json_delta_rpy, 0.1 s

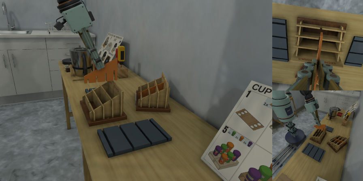R 720 -88 234, 40 1 -91, 0 100 0, 5. Base. Camera 533 -879 440, 39 84 -38, 91 -41 4

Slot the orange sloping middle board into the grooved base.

{"arm": {"position": {"x": -0.1, "y": 0.0, "z": -4.5}, "rotation": {"roll": 0.0, "pitch": 0.0, "yaw": 0.2}, "grip": 0.00}}
